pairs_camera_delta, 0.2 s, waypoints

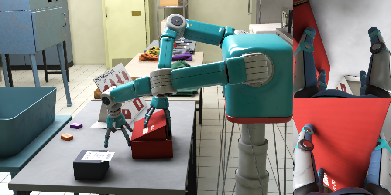R 49 113 1780, -10 95 28, 68 28 -68, 126, tips 0 -74 123, 74 0 123, 0 73 123, -75 0 122. L -122 176 1740, 10 84 53, -72 43 -54, 126, tips 0 72 124, 73 0 123, 0 -71 125, -73 0 123. Base. Camera 714, -4 -96 -28

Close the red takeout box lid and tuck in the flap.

R: position x=-2 y=+4 z=+2 rotation rx=-0.3 ry=+1.3 rz=-2.8 grip=-8 thumb thumb_x=+0 thumb_y=+7 thumb_z=+3 index index_x=-10 index_y=+0 index_z=+4 middle middle_x=+0 middle_y=-6 middle_z=+2 ring ring_x=+8 ring_y=+0 ring_z=+3 | L: position x=+2 y=-1 z=+1 rotation rx=+0.0 ry=+1.3 rz=+0.7 thumb thumb_x=+0 thumb_y=+0 thumb_z=-1 index index_x=+0 index_y=+0 index_z=+0 middle middle_x=+0 middle_y=-15 middle_z=-10 ring ring_x=+0 ring_y=+0 ring_z=+0
